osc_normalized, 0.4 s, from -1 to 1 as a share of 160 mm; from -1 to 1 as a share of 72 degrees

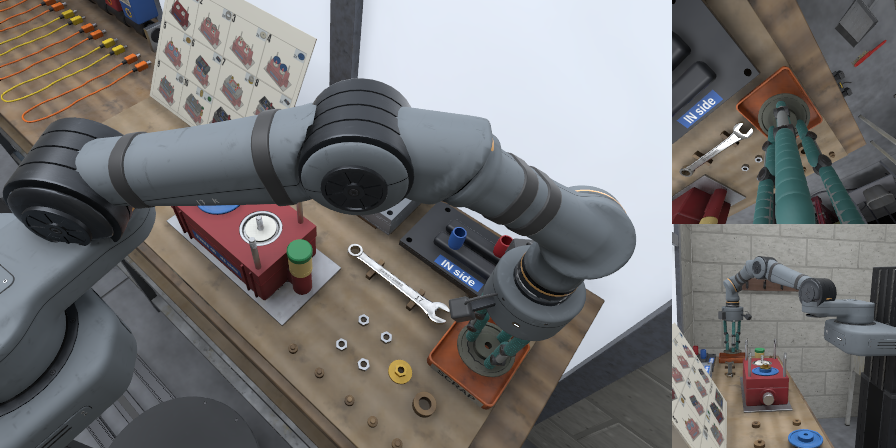R 499 -394 924, 0 0 -100, 9 -100 0, 38. Base. Camera 155 -365 1560, 46 37 -81, 65 -76 2

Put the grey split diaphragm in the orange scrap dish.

[0.000, -0.002, -0.190, 0.000, 0.000, 0.000, 0.45, 0.000, 0.000, 0.000]
